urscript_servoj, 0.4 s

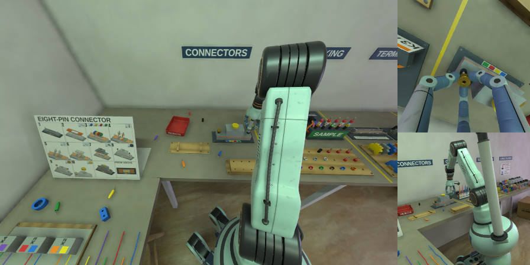R joints 62 25 95 12 55 -113, 229 -452 83, 0 0 -100, 72 69 0, 20, tips 0 -17 146, 16 9 146, -16 9 146. Torso joints 157. Base. Head -45 45. Camera 40 153 609, 50 -50 -71, -70 -71 0
servoj([1.0896, 0.4368, 1.6618, 0.2114, 0.9659, -1.9653])
rq_move(219)
set_thumb([0.000, -0.017, 0.146])
set_index([0.016, 0.009, 0.146])
set_middle([-0.016, 0.009, 0.146])
set_torso([0.157])
set_base([0.000, 0.000, 0.0000])
set_head([-0.7789, 0.7878])

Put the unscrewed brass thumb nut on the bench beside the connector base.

servoj([1.1308, 0.3344, 1.7911, 0.2208, 0.9447, -1.4412])
rq_move(246)
set_thumb([0.000, -0.006, 0.140])
set_index([0.001, 0.000, 0.138])
set_middle([0.000, -0.001, 0.137])
